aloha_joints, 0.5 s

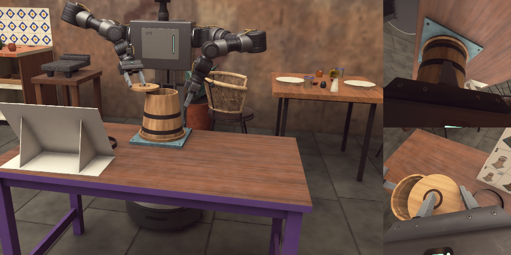R joints 111 20 -113 123 -41 -29 -38, 534 -13 1023, 52 48 -71, 68 -73 1, 59. L joints 94 49 -102 123 -60 0 84, 454 212 917, 7 -36 -93, 98 20 0, 0. Torso joints 721. Base. Camera 2126 506 1380, -93 -15 -33, -16 99 2
[1.640, 0.862, -1.774, 2.147, -1.041, -0.002, 1.470, 0.00, 1.941, 0.353, -1.973, 2.142, -0.718, -0.507, -0.659, 0.54, 0.721, 0.000, 0.000, 0.000]

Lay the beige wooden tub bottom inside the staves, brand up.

[1.639, 0.866, -1.774, 2.147, -1.040, -0.002, 1.467, 0.00, 1.958, 0.301, -1.964, 2.144, -0.749, -0.521, -0.599, 0.45, 0.721, 0.000, 0.000, 0.000]
